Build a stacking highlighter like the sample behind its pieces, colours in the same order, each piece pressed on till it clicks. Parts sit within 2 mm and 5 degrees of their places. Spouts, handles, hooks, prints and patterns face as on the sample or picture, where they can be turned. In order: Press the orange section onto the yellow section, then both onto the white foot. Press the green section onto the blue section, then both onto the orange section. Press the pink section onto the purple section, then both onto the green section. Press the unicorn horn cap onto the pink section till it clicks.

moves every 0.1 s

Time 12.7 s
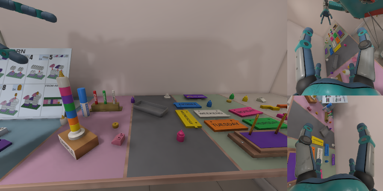C519 R579490305422530555545467583126t500427623i572500623m500572623r428500623e618535238 L450480295596527504501512401126t500573623i573500623m500427623r427500623e392513239 E472519

R500499500 L500499500
R500497499 L500497499
R500494499e498498504 L500493499e499494499
R501489499e496495507 L500489499e499488498
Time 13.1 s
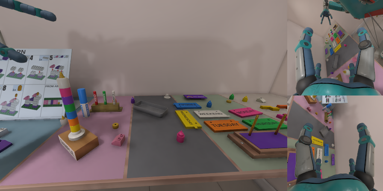C519 R579490305422530554545467583126t500427623i572500623m500572623r428500623e618536238 L449480295596527504501512401126t500573623i573500623m500427623r427500623e391513239 E472519

R501484500e495490507 L501485500e499483498
R500481500e496486506 L501481500e499480498
R500477499e498482506 L500476499e499476499
R500473499e501479508 L500472499e499474500
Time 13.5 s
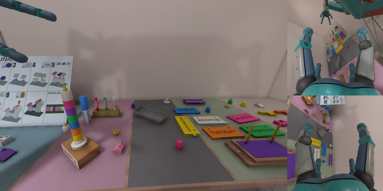C519 R579489305422530555545467583126t500427623i572500623m500572623r428500623e617538242 L449480295596527504501512401126t500573623i573500623m500427623r427500623e391513238 E472519

R500472499e502478508 L500472499e499474500
R501476500e500480505 L501476500e500477499
R500479500e498482503 L501479500e500479499
R500479500e498482503 L500479499e500480499
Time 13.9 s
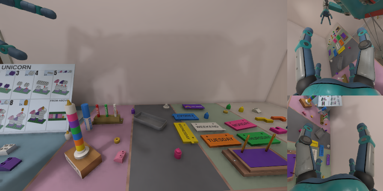C519 R579489305422530555545467583126t500427623i572500623m500572623r428500623e617538245 L450479296596527504501512401126t500573623i573500623m500427623r427500623e391511238 E472519

R500478499e499481503 L500478499e500479499
R500479499e498482502 L500480500e500480499
R500478499e498481502 L500479500e500479499
R500478500e498480502 L500478500e500478499
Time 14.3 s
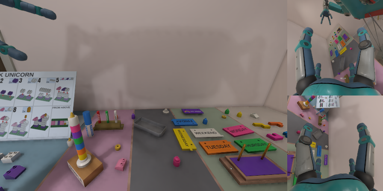C519 R579489305422530555545467583126t500427623i572500623m500572623r428500623e617539246 L449479296596527504501512401126t500573623i573500623m500427623r427500623e391511238 E472519

R501478500e499480503 L500477499e500478499
R501479500e498481502 L500478499e500479499
R500478500e498481502 L500479500e500479499
R500478499e498481502 L500479500e500479499
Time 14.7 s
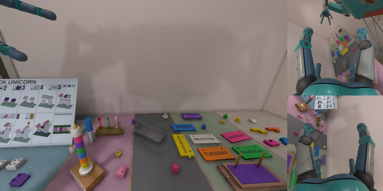C519 R579489306422530555545467583126t500427623i572500623m500572623r428500623e617540247 L449479296596527504501512401126t500573623i573500623m500427623r427500623e390511238 E472519

R500479499e498481502 L500478499e500479499
R500479499e498481502 L501478499e500479499
R500478499e498481502 L501478499e499479499
R500478500e498481502 L500479500e500479499
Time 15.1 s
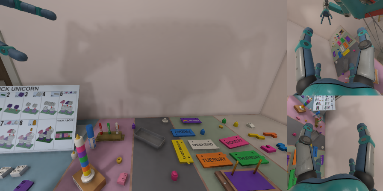C519 R579489305422530555545467583126t500427623i572500623m500572623r428500623e616540248 L449479296596527504501512401126t500573623i573500623m500427623r427500623e390511238 E472519

R500478500e498481502 L500479500e500479499
R501478500e498481503 L500478500e500479500
R501479499e497482503 L500478499e499479499
R500481499e495483501 L500481499e499481498
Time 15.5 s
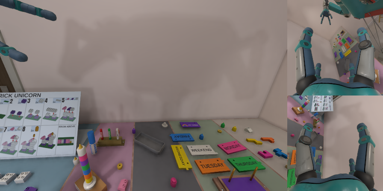C519 R579489305422530555545467583126t500427623i572500623m500572623r428500623e615541249 L449480296596527504501512401126t500573623i573500623m500427623r427500623e390510237 E472519

R500486499e492486499 L500486499e500484497
R500491499e494492501 L501490499e500490498
R500495500e498497502
Re500500502 L500498500
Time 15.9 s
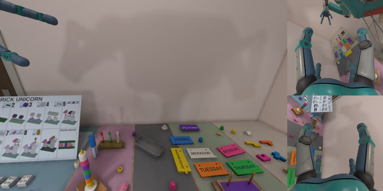C519 R579491305422530555545467583126t500427623i572500623m500572623r428500623e613541250 L450481296596527504501512401126t500573623i573500623m500427623r427500623e390510237 E472519

hold
hold
hold
hold
R500499502499500501500
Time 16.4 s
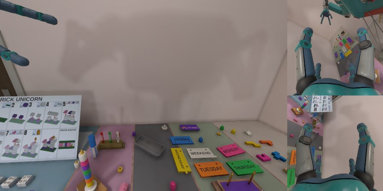C519 R579491306422530554545467583126t500427623i572500623m500572623r428500623e613541250 L449481296596527504501512401126t500573623i573500623m500427623r427500623e390510237 E472519

R498500506496501502500
R496500510493502503500
R494501515490503504500e502498512
R493502519488504505500e501498517
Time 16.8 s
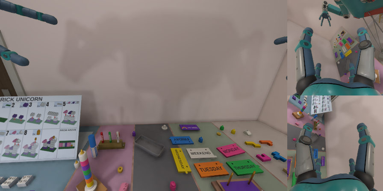C519 R577492311422532553550480585126t500427623i572500623m500572623r428500623e614541253 L449481296596527504501512401126t500573623i573500623m500427623r427500623e390510237 E472519

R490503523485505506500e502497518
R487504527482506507500e503495520
R484506530480508506500e503494522
R482508532479510506500e503492523
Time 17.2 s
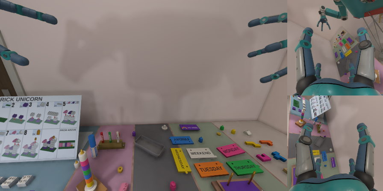C519 R571495324424539551559509580126t500427623i572500623m500572623r428500623e615538262 L449481296596527504501512401126t500573623i573500623m500427623r427500623e390510237 E472519

R479510533479511506500e502492524
R477512534478513505500
R475513533478515504500
R475515532478517503500e501487525
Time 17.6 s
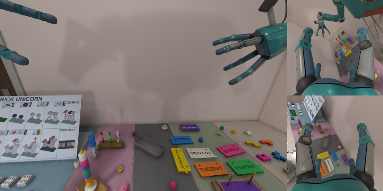C519 R560501339431551551572537559126t500427623i572500623m500572623r428500623e616534274 L449481296596527504501512401126t500573623i573500623m500427623r427500623e390510237 E472519

R475517531480519502500e502485524
R476519529482521501500e502485524
R478521527485522501500e501485523
R481521525487522501500e501485521
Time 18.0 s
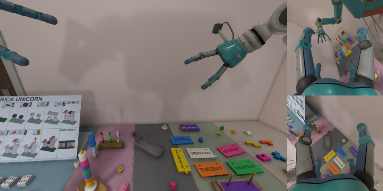C519 R550511352447564556584549523126t500427623i572500623m500572623r428500623e616527285 L449481296596527504501512401126t500573623i573500623m500427623r427500623e390510237 E472519

R484520523490522501500e500484520
R488519521493521500500e500484518
R491518519496521500500e501484516
R494517517498520500500e501484514
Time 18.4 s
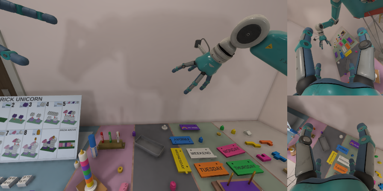C519 R546520361466570563586550490126t500427623i572500623m500572623r428500623e616520293 L449481296596527504501512401126t500573623i573500623m500427623r427500623e390510237 E472519

R497515515500518501500e501486512
R499513513502516501500e502487510
R500511511503514501500e501488509
R501509509503511501500e501489507
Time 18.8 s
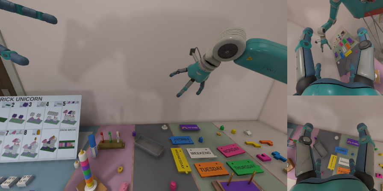C519 R545526367481567571581552473126t500427623i572500623m500572623r428500623e617514298 L449481296596527504501512401126t500573623i573500623m500427623r427500623e390510237 E472519

R502507507503509501500e501491505
R502505505503507501500e501493504
R502502503502505501500e501495503
R502501501
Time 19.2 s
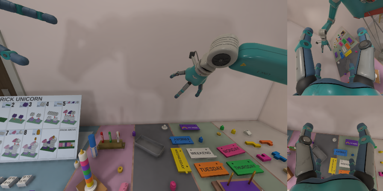C519 R546528370487565575577554467126t500427623i572500623m500572623r428500623e617510300 L449481296596527504501512401126t500573623i573500623m500427623r427500623e390510237 E472519

R501500500500501500500
hold
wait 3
R501498499
R501497499
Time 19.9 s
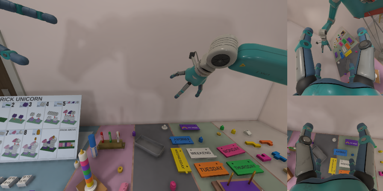C519 R546529370487565575577554467126t500427623i572500623m500572623r428500623e617510300 L449481296596527504501512401126t500573623i573500623m500427623r427500623e390510237 E472519

hold
R500498499
hold
hold
B500500501
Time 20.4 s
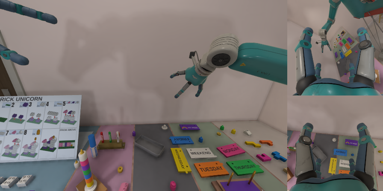C519 R546528370487565575577554467126t500427623i572500623m500572623r428500623e617510300 L449481296596527504501512401126t500573623i573500623m500427623r427500623e390510237 E472519

B501500506
B502500514
B502500524
L500499498 B503501533
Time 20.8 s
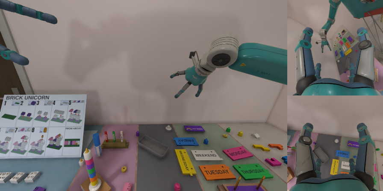C519 R546528370487565575577554467126t500427623i572500623m500572623r428500623e618510298 L449481296596527504501512401126t500573623i573500623m500427623r427500623e390510238 E472519

R500498498 B505502540
R499499500 B506503545
B506504552
R499499500 L499499500 B507505557
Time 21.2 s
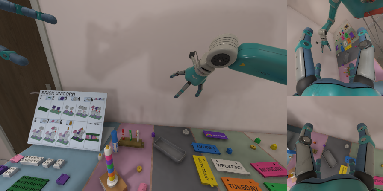C519 R546528370487565575577554467126t500427623i572500623m500572623r428500623e619510297 L449481296596527504501512401126t500573623i573500623m500427623r427500623e391510239 E472519

B508508559
R499499500 B508510560
B509512565
B510514567
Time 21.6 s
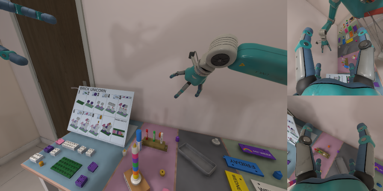C519 R546528370487565575577554467126t500427623i572500623m500572623r428500623e619511296 L449481296596527504501512401126t500573623i573500623m500427623r427500623e391510240 E472519

B511516567
B511518563
B510521561
B510523560
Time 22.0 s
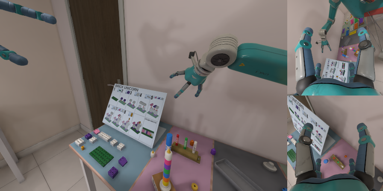C519 R546528370487565575577554467126t500427623i572500623m500572623r428500623e619510296 L449481296596527504501512401126t500573623i573500623m500427623r427500623e391510239 E472519

L500499499 B510526557
B509529557
R499499500 B508531554
B507533550
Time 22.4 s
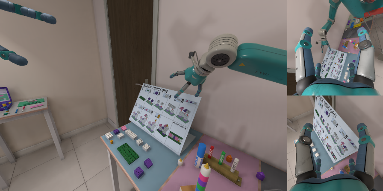C519 R546528370487565575577554467126t500427623i572500623m500572623r428500623e619511297 L449481295596527504501512401126t500573623i573500623m500427623r427500623e391510239 E472519

B507536545
B506538539
B505540535
B503542528
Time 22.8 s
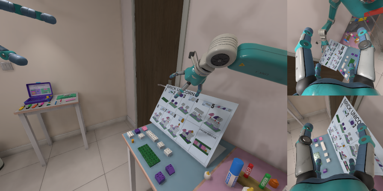C519 R546528370487565575577554467126t500427623i572500623m500572623r428500623e618511298 L449481295596527504501512401126t500573623i573500623m500427623r427500623e390510238 E472519

R501498499 B502544520
B501545513
B500547505
R502499499 B499548501
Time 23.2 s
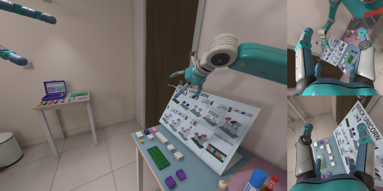C519 R546528370487565575577554466126t500427623i572500623m500572623r428500623e617510300 L449481296596527504501512401126t500573623i573500623m500427623r427500623e390510236 E472519

R503498497 B498548503
L501498498
hold
hold
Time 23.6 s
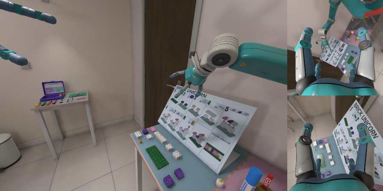C519 R546528370487565575577554467126t500427623i572500623m500572623r428500623e617510300 L449481296596527504501512401126t500573623i573500623m500427623r427500623e390510237 E472519

hold
hold
hold
hold
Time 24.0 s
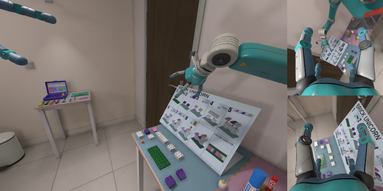C519 R546528369487565575577554467126t500427623i572500623m500572623r428500623e617510300 L449481295596527504501512401126t500573623i573500623m500427623r427500623e390510237 E472519

hold
hold
hold
B500500500 E496507
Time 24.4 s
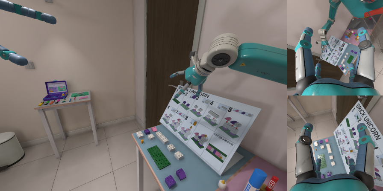C519 R546528370487565575577554467126t500427623i572500623m500572623r428500623e617510300 L449481296596527504501512401126t500573623i573500623m500427623r427500623e390510236 E472520

E481529
E463558
R502498499 E450579
L501499500 E449579
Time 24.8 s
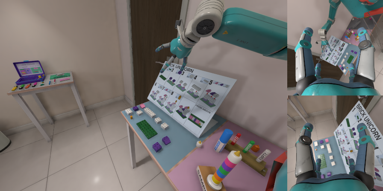C533 R524523377476565572582554479126t500427623i572500623m500572623r428500623e604505319 L439476289594527519516512402126t500573623i573500623m500427623r427500623e390505221 E464533

R502499499 E463557
hold
L501498499
hold
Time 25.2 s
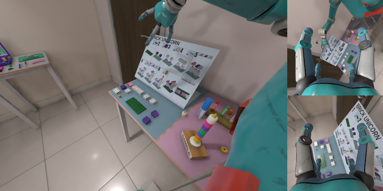C541 R510520380469565570583554487126t500427623i572500623m500572623r428500623e596502330 L434473284592527528526512404126t500573623i573500623m500427623r427500623e391502212 E458542

hold
R500499499
hold
R499498499t500502500i498500500m500498500r502500500 L500499498
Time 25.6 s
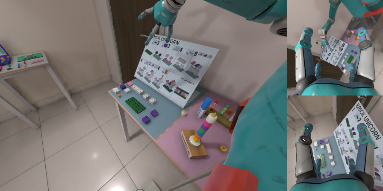C542 R509520380469565570583554487126t500427623i572500623m500572623r428500623e595502330 L434473284592527528526512404126t500573623i573500623m500427623r427500623e391502212 E458542

R504496498t500511500i489500500m500489500r511500500
R510494496499500499500t500512500i488500500m500488500r512500500
R520496492497499498500t500511499i489500499m500489499r511500499
R530501488496499497500t500507499i490500499m500490499r510500499
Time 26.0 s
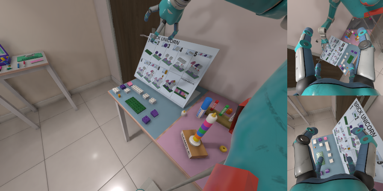C542 R515519378470567567584552486106t500440623i559500623m500559623r441500623e599499329 L434473284592527528526512404126t500573623i573500623m500427623r427500623e391502212 E458542

R539507485495499496500t500506500i489500500m500489500r511500500
R544511483493499495500t500505500i488500500m500488500r512500500
R546514482492498494500t500505500i488500500m500488500r512500500
R546515483492498494500t500506500i488500500m500488500r512500500
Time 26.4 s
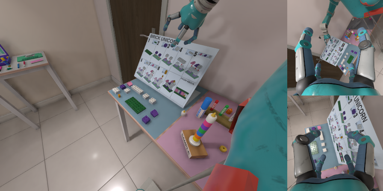C542 R534525370474576559589543483086t500447623i546500623m500546623r454500623e615491319 L434473284592527528526512404126t500573623i573500623m500427623r427500623e391502212 E458542

R547516484491498493500t500508500i488500500m500488500r512500500
R547518483490497492500t500509500i488500500m500488500r512500500
R545519484490497493500t500509500i488500500m500488500r512500500
R545520484489498493500t500510500i489500500m500489500r511500500
